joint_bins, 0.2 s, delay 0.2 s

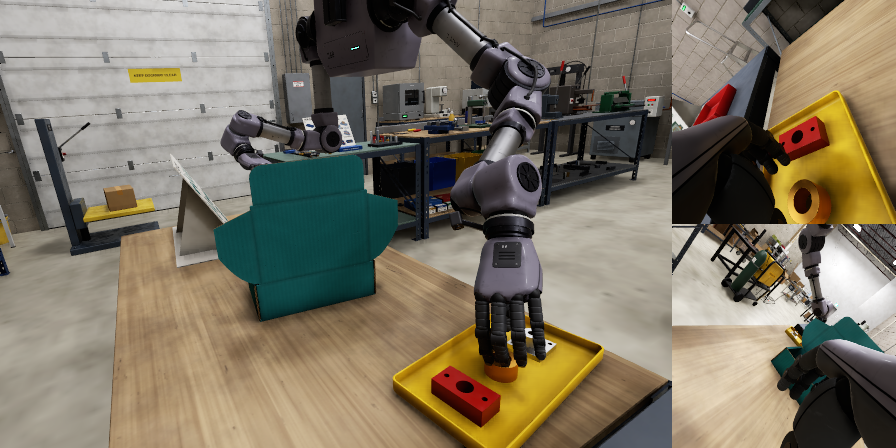R joints -6 -3 116 53 -108 -88, 328 -94 144, 8 30 -95, -25 93 27, 65, tips 15 7 125, 24 87 126, 5 87 126, -14 87 121, -37 88 109. L joints -18 49 73 25 -28 29, 330 687 59, -8 15 -99, -91 -42 0, 68, tips 15 -5 124, 24 -88 126, 5 -89 125, -14 -88 122, -37 -88 109. Torso joints 597. Base. Camera 749 940 378, -51 -80 -30, -83 55 -7

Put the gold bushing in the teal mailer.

128 128 128 128 128 128 172 128 128 128 128 128 128 128 128 128 128 128 128 128 128 128 128 127 128 127 129 128 181 128 128 128 128 128 128 128 128 128 128 128 128 128 128 128 128 128 128 128
